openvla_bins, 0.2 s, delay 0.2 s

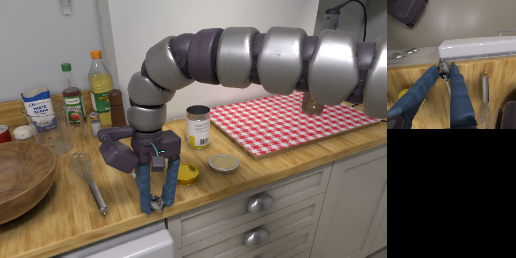R -109 185 691, -5 90 43, -86 17 -47, 38. Camera 493, -1 -89 -46

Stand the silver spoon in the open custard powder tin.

127 122 124 128 128 128 63
